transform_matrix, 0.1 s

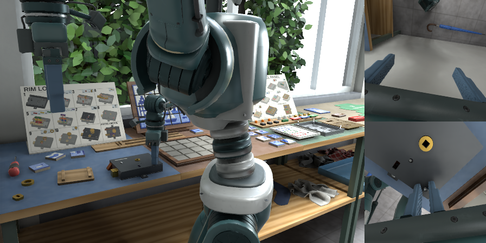R 259 -232 43, 0 0 -100, 16 -99 0, 14. L 252 299 359, -1 -1 -100, -64 76 0, 110. Base. Camera -84 737 452, 24 -94 -25, -97 -25 2
right matrix: 0.987 0.159 0.003 0.259 0.159 -0.987 -0.003 -0.232 0.003 0.004 -1.000 0.043; gripper: 0.014
left matrix: -0.765 -0.644 -0.010 0.252 -0.644 0.765 -0.007 0.299 0.012 0.001 -1.000 0.359; gripper: 0.110
base: 0.000 0.000 0.000

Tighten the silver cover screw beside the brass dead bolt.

right matrix: 0.808 0.590 -0.001 0.257 0.590 -0.808 -0.008 -0.232 -0.006 0.006 -1.000 0.042
left matrix: -0.765 -0.644 -0.009 0.252 -0.644 0.765 -0.007 0.299 0.012 0.001 -1.000 0.359
